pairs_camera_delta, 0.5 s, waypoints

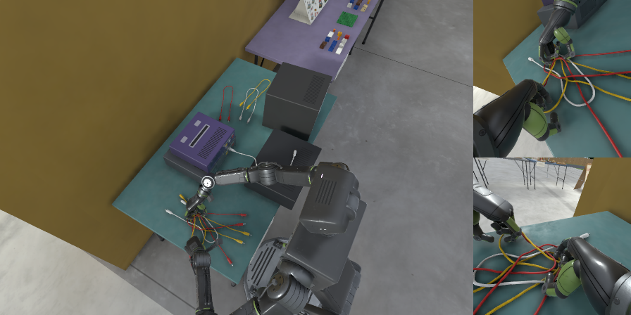R -198 307 1437, 14 84 53, -96 25 -14, 19, tips 17 23 106, 17 70 108, 7 43 73, -10 40 65, -21 39 59. L -171 427 1361, 13 45 88, 64 64 -42, 11, tips 18 -29 107, 17 -65 108, 6 -44 74, -10 -40 66, -22 -39 59. Base. Camera 1391, 0 -51 -86

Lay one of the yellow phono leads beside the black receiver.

R: position x=+1 y=+1 z=+1 rotation rx=+0.5 ry=+0.3 rz=-0.1 grip=+1 thumb thumb_x=+0 thumb_y=-1 thumb_z=+0 index index_x=+0 index_y=+0 index_z=+0 middle middle_x=+0 middle_y=+0 middle_z=-1 ring ring_x=+0 ring_y=+0 ring_z=+0 little little_x=+0 little_y=+0 little_z=+0 | L: position x=+0 y=+4 z=+8 grip=+1 index index_x=+0 index_y=+0 index_z=+0 middle middle_x=+0 middle_y=+0 middle_z=+0 ring ring_x=+0 ring_y=+0 ring_z=+0 little little_x=+0 little_y=+0 little_z=+0 | base forward=+0 left=+0 turn_left=+0.0
